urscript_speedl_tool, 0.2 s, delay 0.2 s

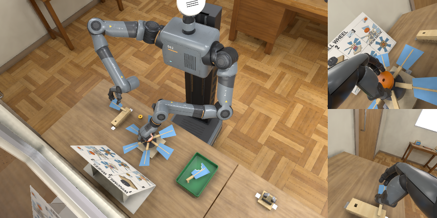R -431 1222 886, -28 93 -25, -74 -5 67, 34, tips 17 21 124, 26 72 125, 6 72 125, -13 40 67. L -226 1279 655, -1 100 1, 88 1 48, 49, tips 16 -12 124, 26 -78 125, 6 -78 124, -13 -42 57. Base. Camera 1397, -8 83 55, 99 10 0

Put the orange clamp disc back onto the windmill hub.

speedl(in_tool([0.000, 0.000, 0.000, 0.00, 0.00, 0.00]), a=5) # right
rq_move(165) # right
set_thumb([0.000, 0.000, 0.000]) # right
set_index([0.000, 0.000, 0.000]) # right
set_middle([0.000, 0.000, 0.000]) # right
set_ring([0.000, 0.000, 0.000]) # right
speedl(in_tool([0.000, -0.001, 0.023, 0.00, 0.00, 0.00]), a=5) # left
rq_move(163) # left
set_thumb([0.000, 0.000, 0.000]) # left
set_index([0.000, 0.000, 0.000]) # left
set_middle([0.000, 0.000, 0.000]) # left
set_ring([0.000, 0.000, 0.000]) # left
set_base([0.000, 0.000, 0.00])
